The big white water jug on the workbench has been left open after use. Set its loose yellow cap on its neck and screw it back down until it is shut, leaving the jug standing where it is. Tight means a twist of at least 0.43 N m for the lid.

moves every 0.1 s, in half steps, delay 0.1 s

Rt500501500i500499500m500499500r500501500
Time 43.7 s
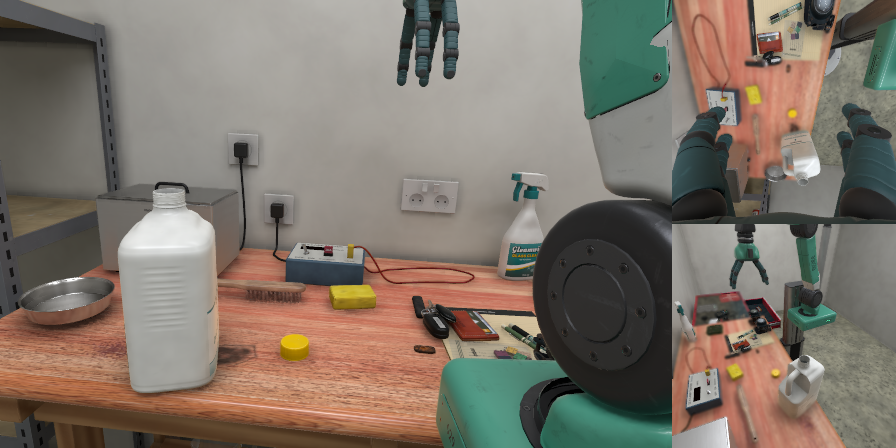C515 R529483407500600500502500400126t518426647i518574647m482574647r482426647e544430334

R493512498t500512500i500488500m500488500r500512500
R484530495500496500500
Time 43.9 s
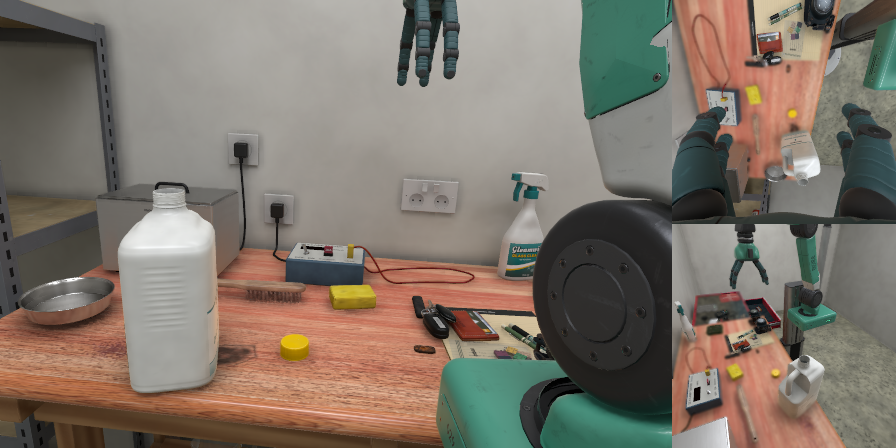C515 R529484407500600500502500400124t518430647i518570647m482570647r482430647e544430334

R468552491500494500500t500510499i500490499m500490499r500511499
R456574491500492500500t500507499i500490499m500490499r500510499
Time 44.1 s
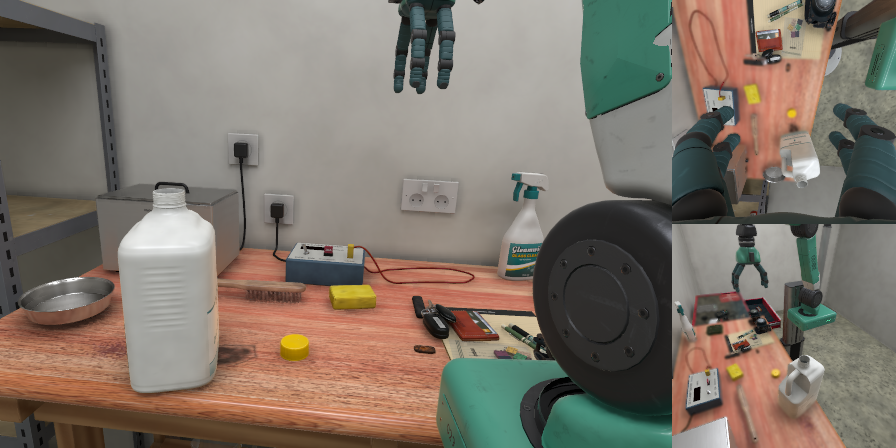C515 R525491406500600500505500400105t518439647i518560647m482560647r482440647e543429333

R449588489500490500500t500506500i500489500m500489500r500511500
R449590489500490500500t500506500i500488500m500488500r500512500
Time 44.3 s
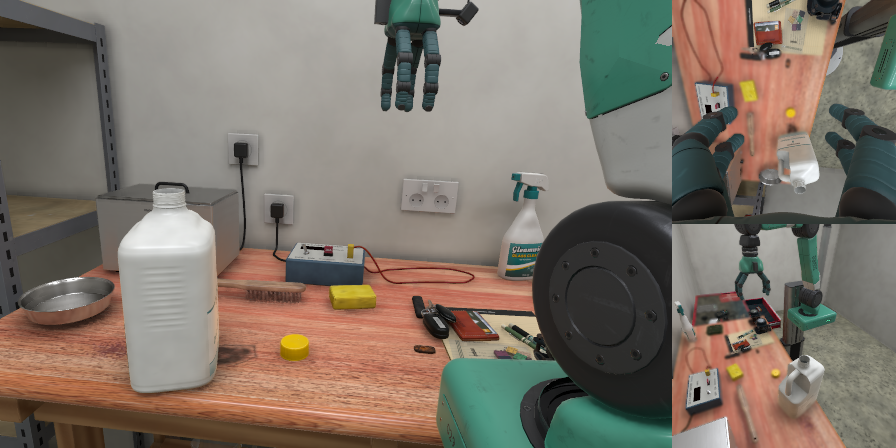C515 R521498405500600500508500400096t518443646i518555646m482555646r482445646e541430333

R449590486501490502500t500506500i500488500m500488500r500512500
R449588486501490502500t500507500i500488500m500488500r500512500
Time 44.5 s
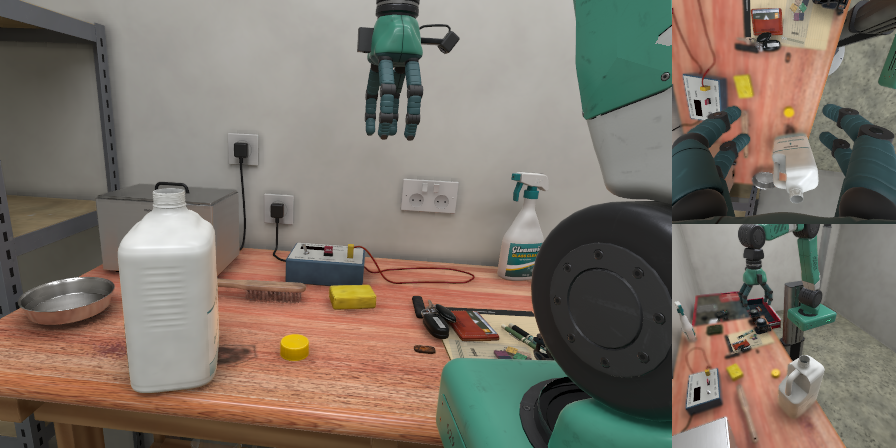C515 R515507404500600500511500401086t518446646i518548647m482548647r482452647e540430334

R449590486500490500500t500508500i500495500m500495500r500505500
R449590489500492500500t500509500i500495500m500495500r500505500
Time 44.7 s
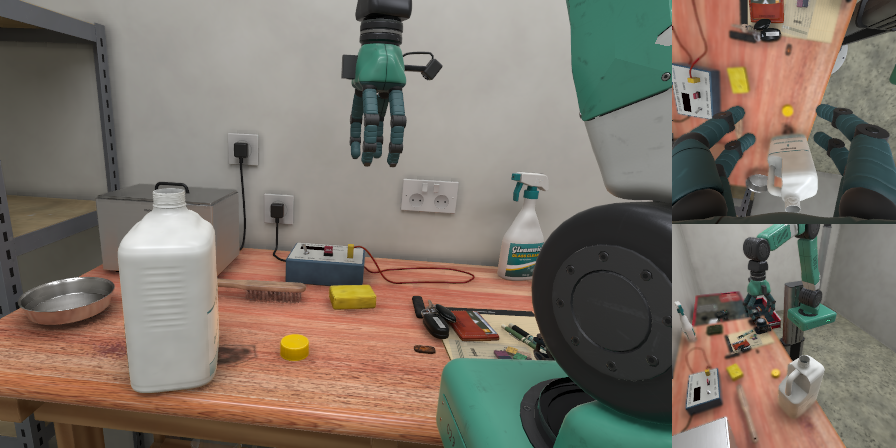C515 R509519402501600500516500401074t518452646i518542647m482542647r482458647e537431336

R449592489500492500500t500509500
R450590487501490502500t500500501i500494500m500494500r500506500
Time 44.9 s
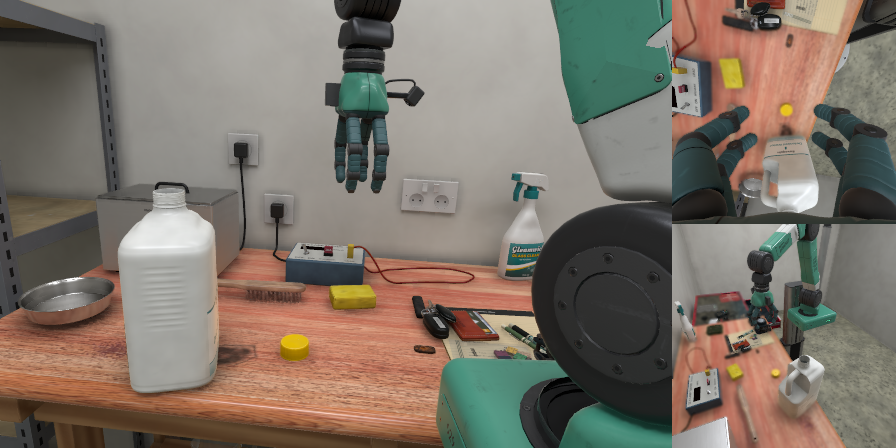C515 R505526401501600500518500402068t518457646i518541647m482541647r482460647e534433339

R450590487501490502500t500513499i500477496m500477496r500523496
R452592489500490500500t500506499i500493499m500493499r500507499
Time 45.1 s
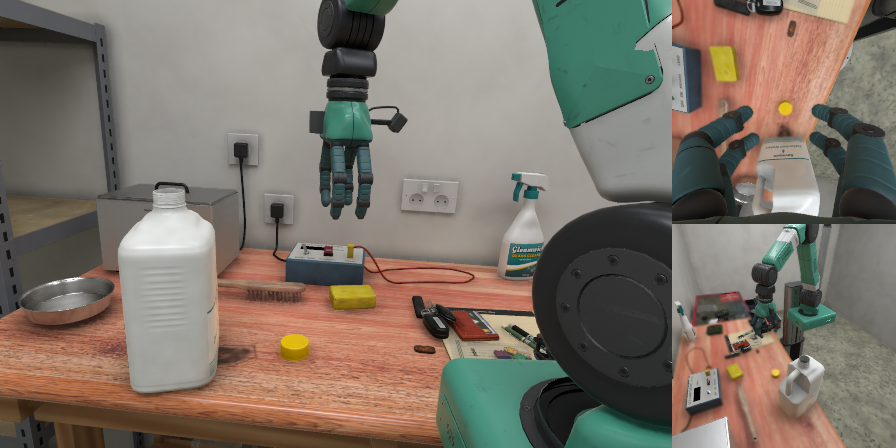C515 R498538400500600500522500403050t518463647i518529645m482529645r482472645e530435342

R454594489498490501500t500517497i500484497m500484497r500515497
R454594489498490501500t500496501i500512502m500512502r500487502
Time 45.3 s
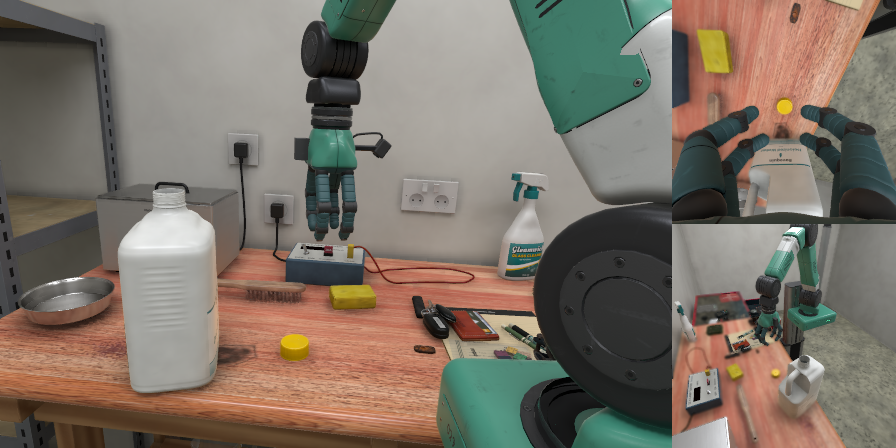C515 R493548399500600499526499403039t518470645i518525645m482525645r482475645e525438347

R456592488501490502500t500494501i500512502m500512502
R459594489501490502500
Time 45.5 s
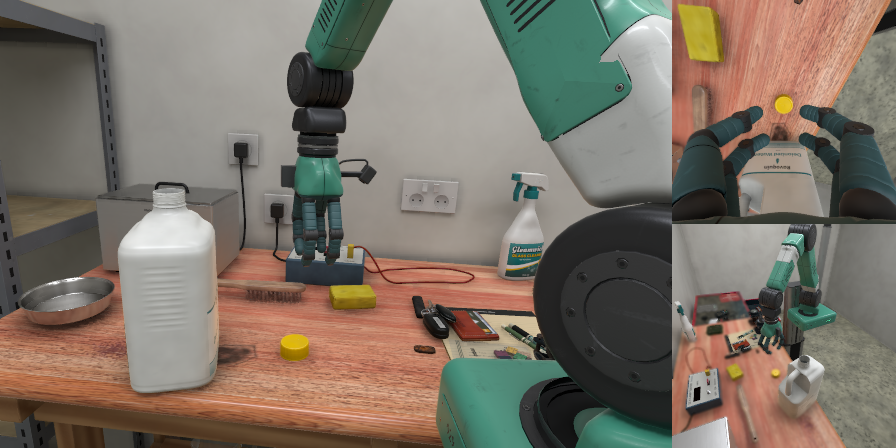C515 R489558397500600500530500405057t518462647i518535647m482535647r482464647e520442351

R466588491
R474576495500498500500
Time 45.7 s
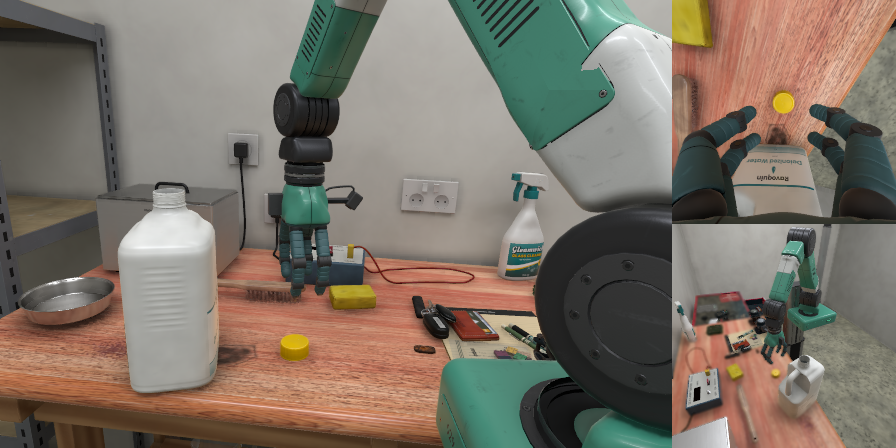C515 R486565397500600500531500405061t518461647i518538647m482538647r482462647e515447355

R484560495
R490544497
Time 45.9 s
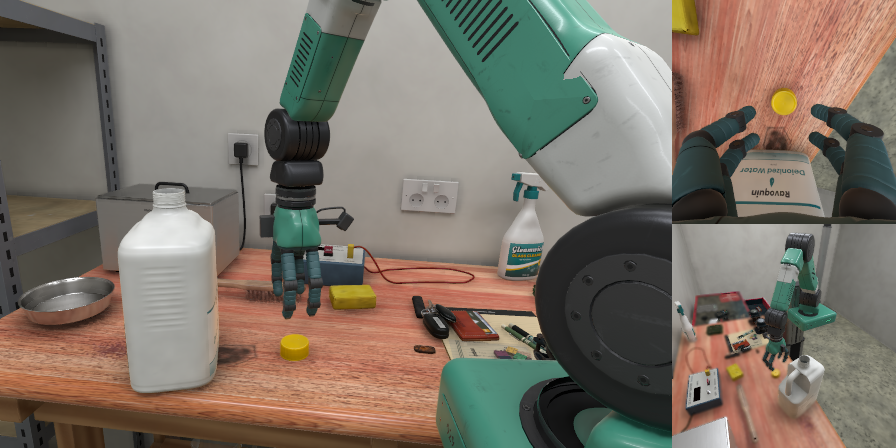C515 R484573396500600500532500405061t518461647i518538647m482538647r482461647e511450358

R496526498
R498510501
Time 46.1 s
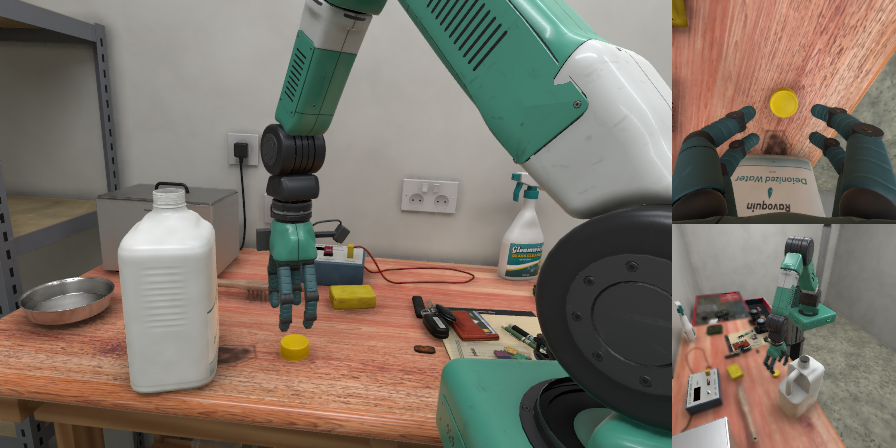C515 R483576396500600500532500405061t518461647i518538647m482538647r482461647e510452359

R500502500
hold
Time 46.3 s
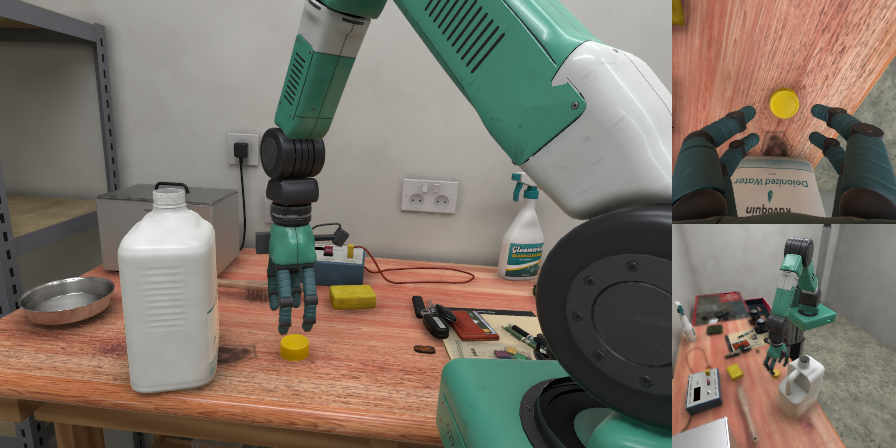C515 R483576396500600500531500405061t518461647i518538647m482538647r482461647e510452359

Rt500501500i500499500m500499500r500501500
R504510502t500504499i500495499m500495499r500505499
R508528501t500512498i500483497m500483497r500517497
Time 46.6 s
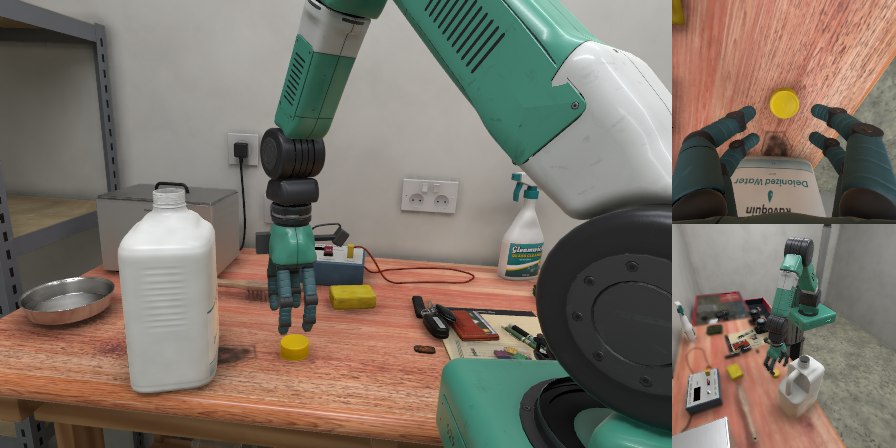C515 R484576396500600500531500405059t518462646i518537647m482537647r482462647e510453360

R511546502t500505499i500492499m500492499r500508499
R506556501t500498501i500503501m500503501r500498501
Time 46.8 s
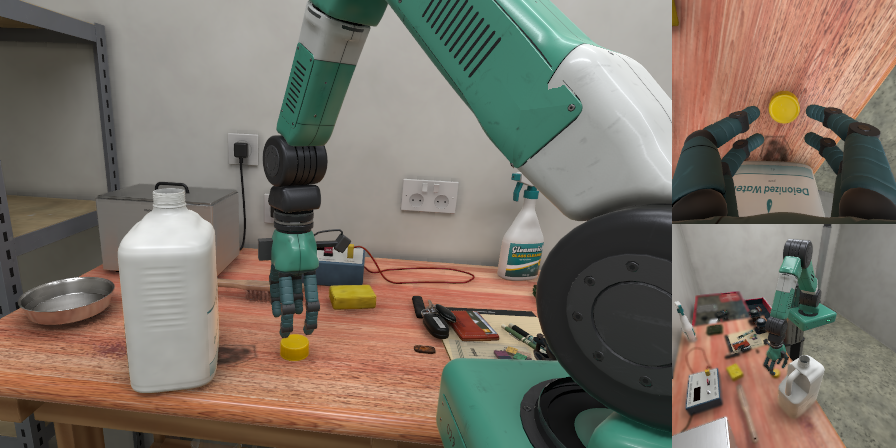C515 R485583396500600500531500405043t518469645i518528645m482528645r482472645e509455362

R503552500
R500540500t500497501r500494501
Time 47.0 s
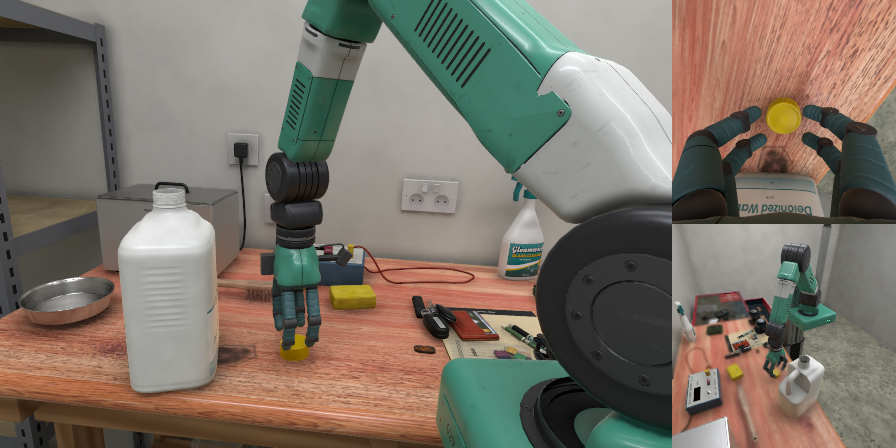C515 R485587396500600499531499405052t518465646i518533647m482533647r482467646e507459365

R500524500
R500510500
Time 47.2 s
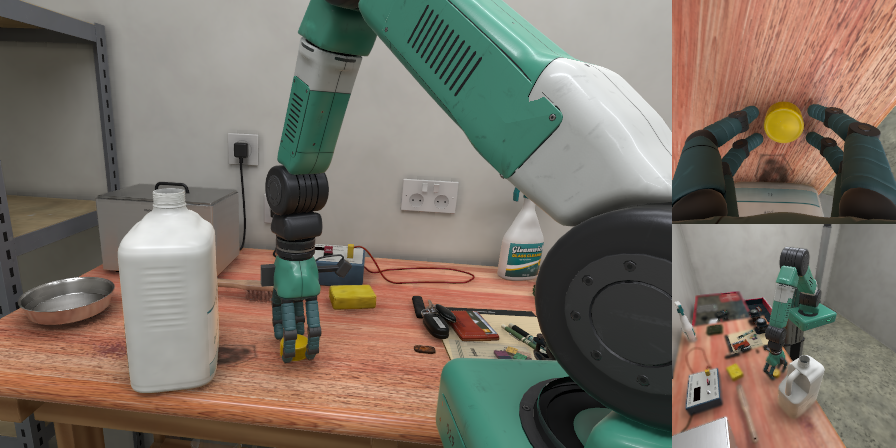C515 R485590396500600500531500405054t518465647i518535647m482535647r482465647e506461366

hold
hold
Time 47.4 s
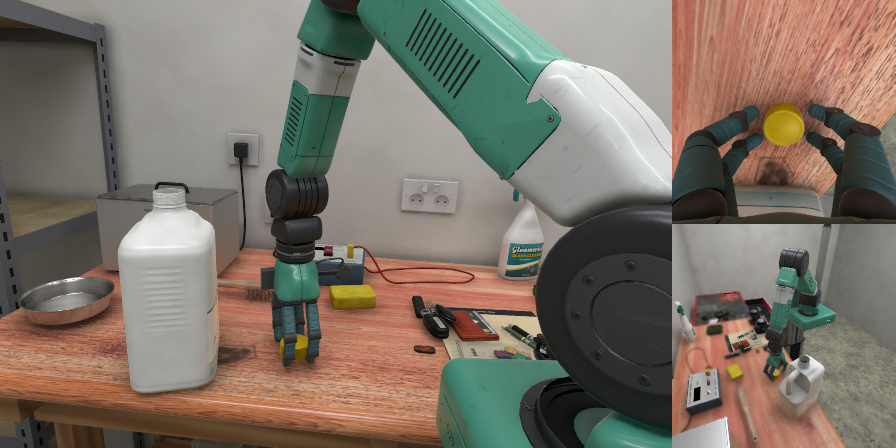C515 R485590396500600500531500405055t518465647i518535647m482535647r482465647e506461367

Rt500505500i500495500m500495500r500505500
hold
Rt500505500i500495500m500495500r500505500
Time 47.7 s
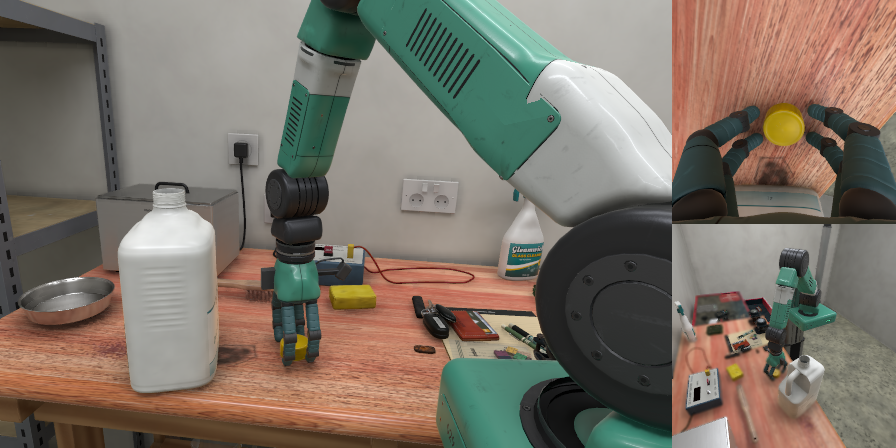C515 R485590396500600500531500405048t518468647i518532647m482532647r482468647e506461367

Rt500505500i500495500m500495500r500505500
Rt500505500i500495500m500495500r500505500
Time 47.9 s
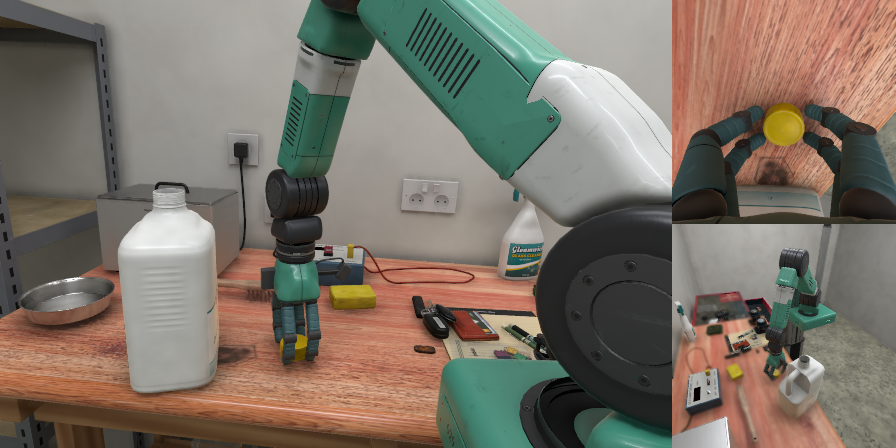C515 R485590396500600500531500405041t518472647i518529647m482529647r482471647e506461366

Rt500505500i500494500m500494500r500505500
Rt500505500i500494500m500494500r500505500
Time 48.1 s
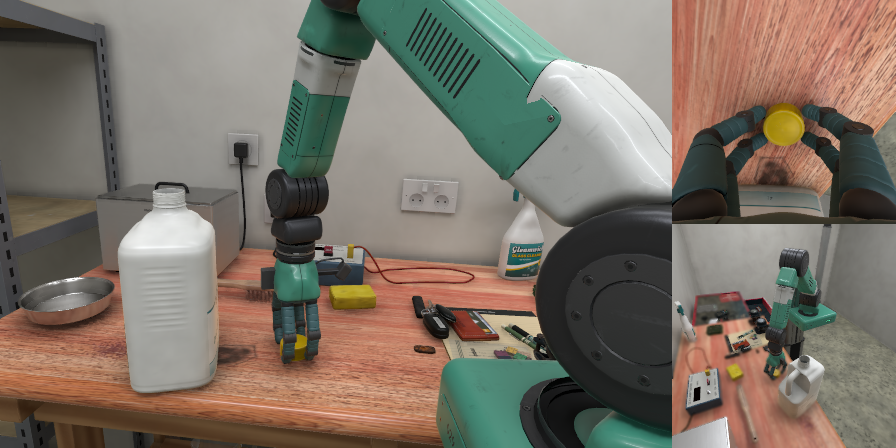C515 R485590396500600500531500405036t518474647i518527647m482527647r482473647e506461366

Rt500505500i500495500m500495500r500505500
Rt500501500i500499500m500494500r500505500
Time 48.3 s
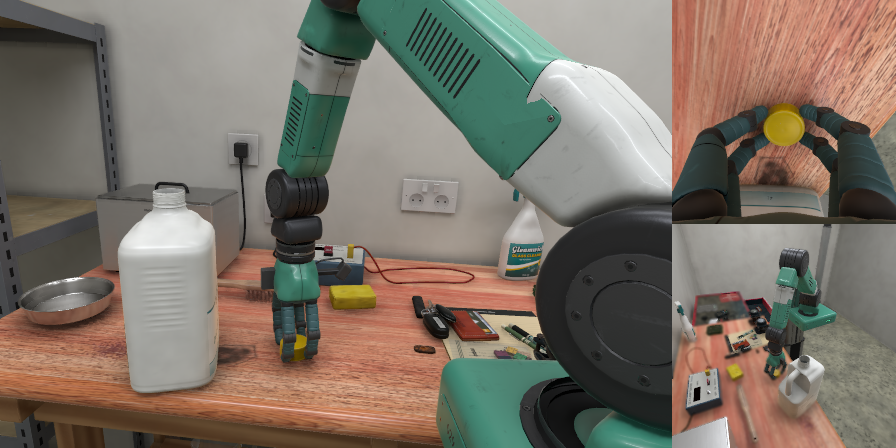C515 R485590396500600500531500405033t518476647i518525647m482524647r482476647e506461366

Rt500502499i500497499m500498499r500501499
Rt500513495i500480493m500481493r500517494
Rt500522492i500469487m500470487r500529488
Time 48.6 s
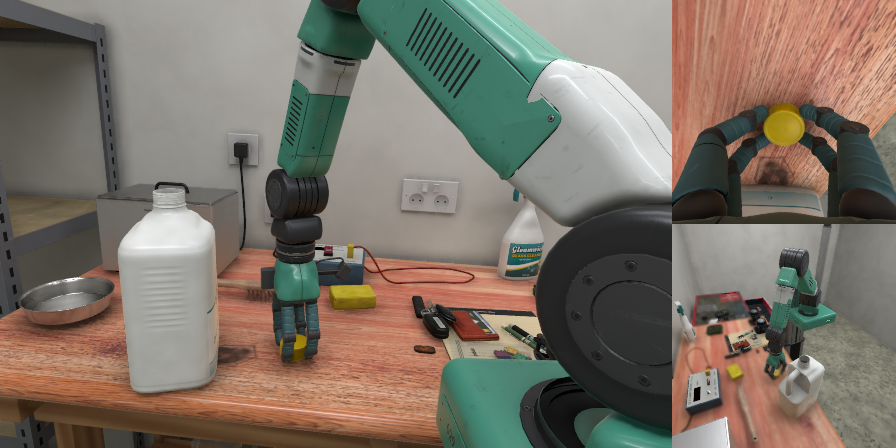C515 R485590396500600500531500405033t518475647i518525647m482523647r482476647e506461366

R500494500t500522492i500469487m500470487r500529488
R500474500m500473488
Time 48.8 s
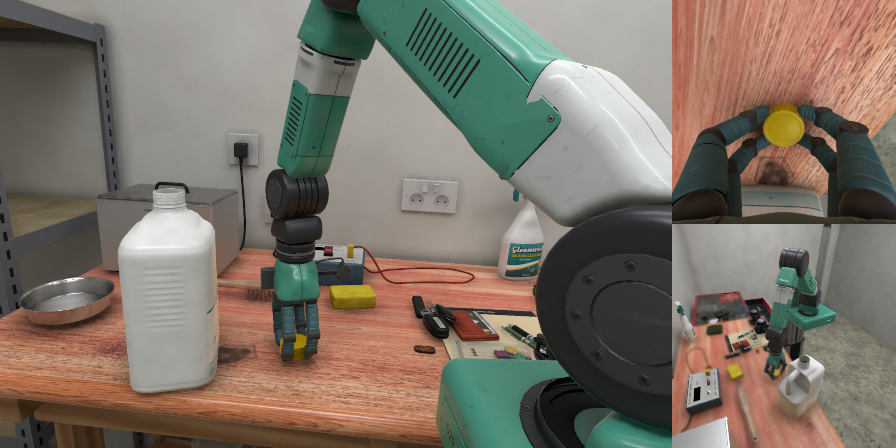C515 R485590396500600500531500405029t519477646i518523646m482520646r482479646e506461366

R500448500500498500500t499521492
R500416500500496500500i500470487
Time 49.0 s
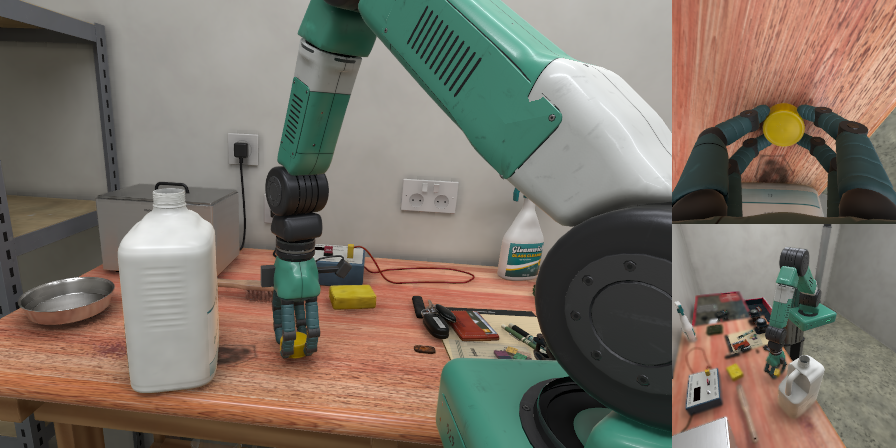C515 R485585397500600500532500405029t519478646i518523646m482520646r482479646e508457364

R500394500500494500500
R500384500500492500500
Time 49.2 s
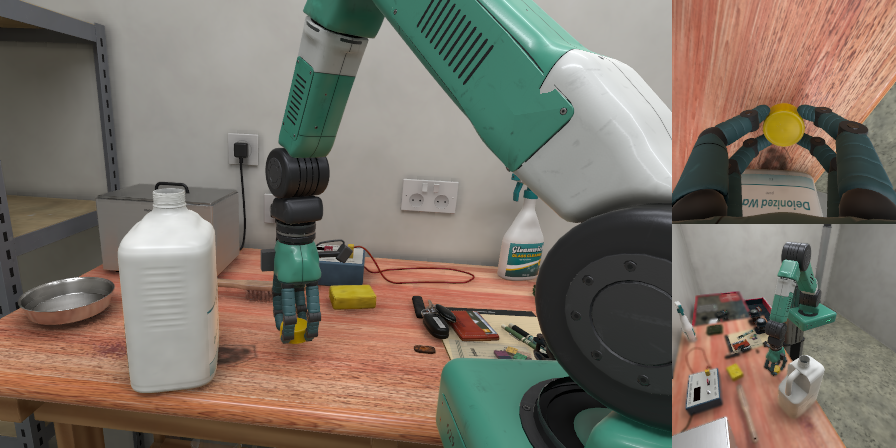C515 R485577397500600500533500406029t519478646i518523646m482520646r482479646e511451359

R500384500500492500500t499522491i500468486m500471487r500529487
R499386498500492500500t499525489i500465483m500468484r500533484
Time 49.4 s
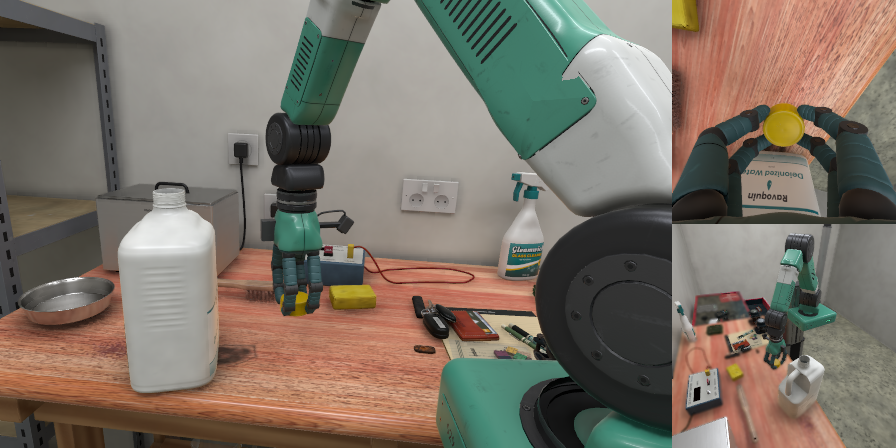C515 R485564396500600500536500407029t519478646i518523646m482520646r482479646e516445353

R497386500500492500500t499528487i500461480m500464481r500536481
R494384499500490500500t499529486i500460478m500463479r500537480
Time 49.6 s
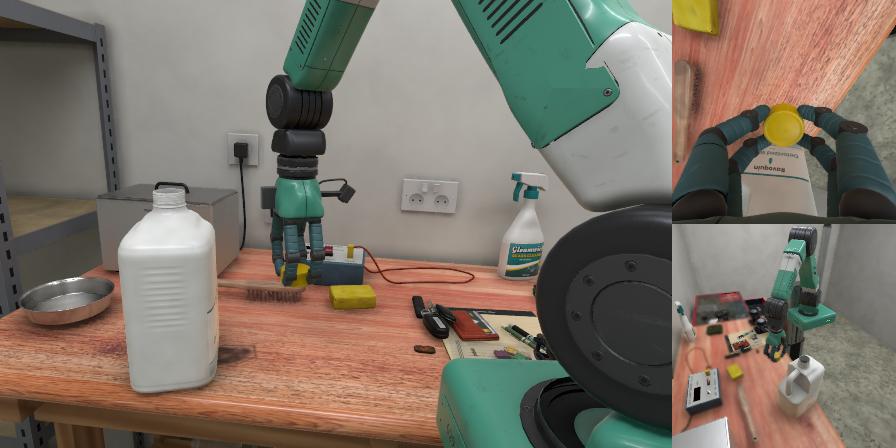C515 R485552396500600500539500408028t520478646i518522646m482520646r482479646e519440347

R489386498499490498500
R482388496499490498500
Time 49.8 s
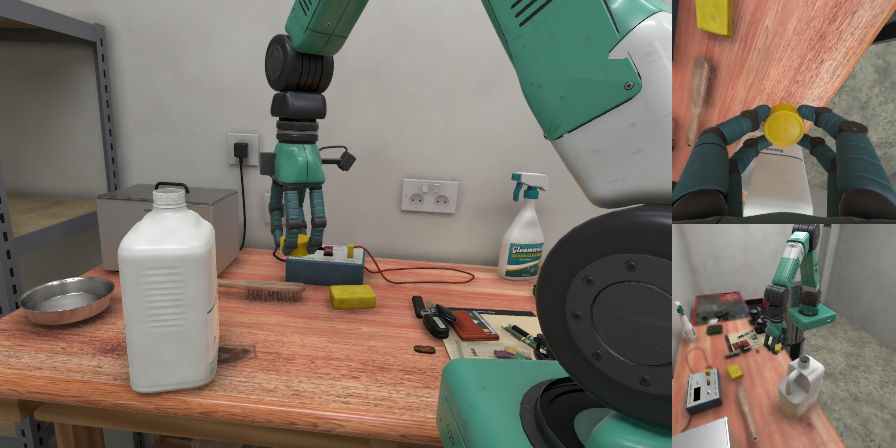C515 R484540396500600501542501409028t520478646i518522646m482520646r482480645e522437343

R475390497500492500500
R462396493498492501500
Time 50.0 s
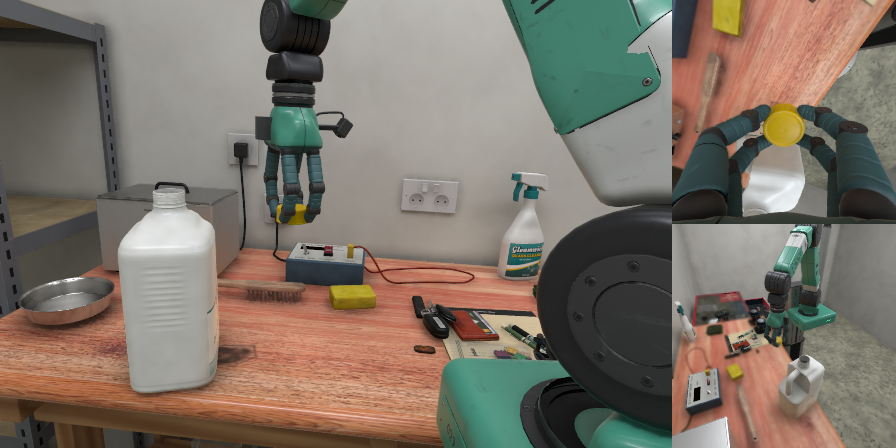C515 R482528396500600500545500411028t520479646i518522646m482520646r482480645e524435339

R446406491498492501500
R420434488499492498500
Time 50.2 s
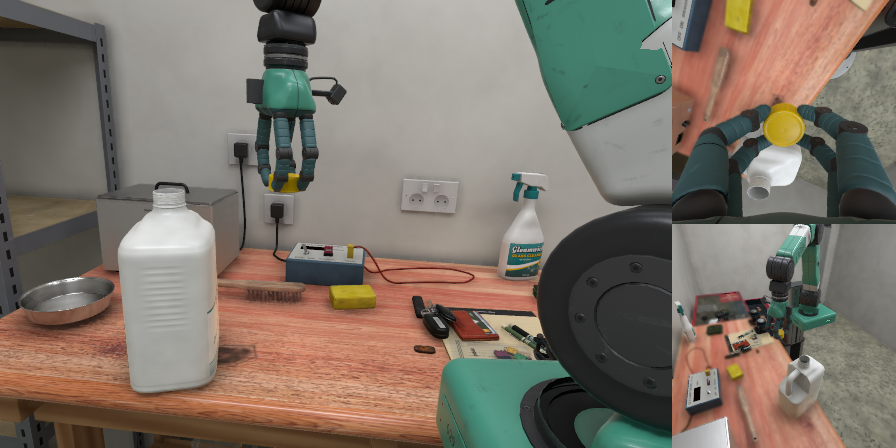C515 R476515395499600500548500412028t520479646i518522646m482520646r482480645e523435338

R401464485499490498500
R388492482500490500500
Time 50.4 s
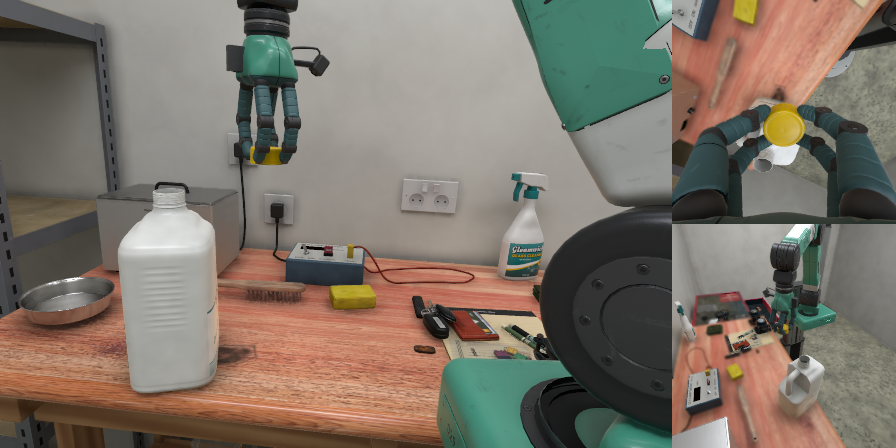C515 R466510393500600500551500414028t520479646i518522646m482520646r482480645e517437339

R388506482500492500500
R404512482500494500500
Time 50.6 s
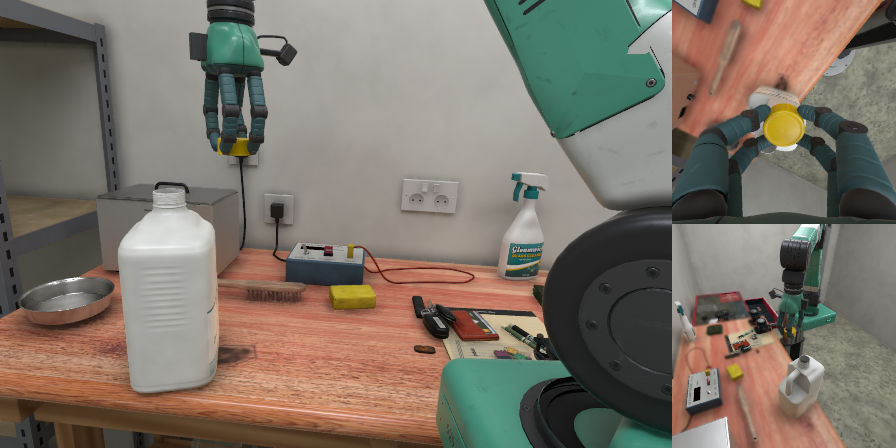C515 R454510391501600500554500416028t520479646i518522646m482520646r482480645e510441340

R422514486500494503500t498528487i501459478m501463480r501537480
R443514491500494503500t498522491i501467485m501471487r501529487
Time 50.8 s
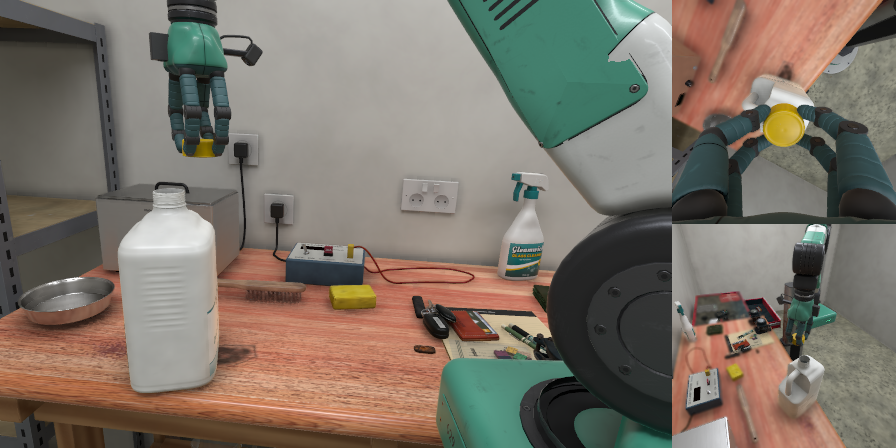C515 R446512390501600500556500417028t520479646i518522646m482520646r482480645e504445342

R460512493t498520492i501470487m501474489r501526489
R479506496i501470487m501474489r501526489
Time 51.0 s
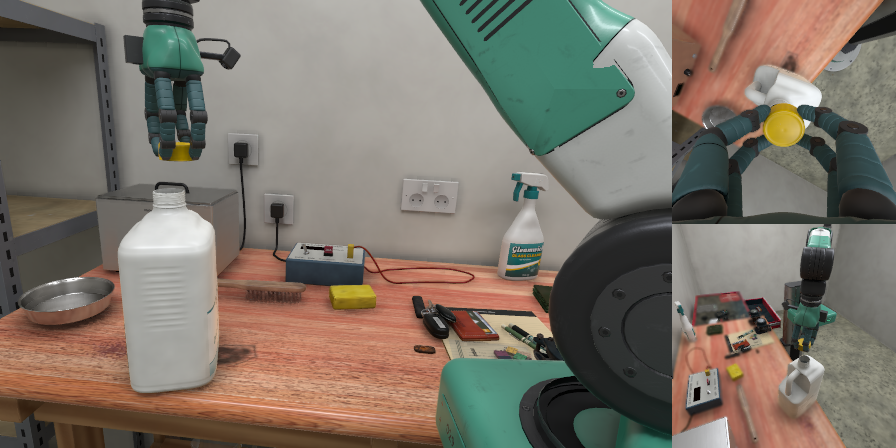C515 R442513389500600500557500418028t519478646i518522646m482520646r482480646e501447342

R494502499i501470487m501473488r501526489
Ri501470487m501473488r501526489
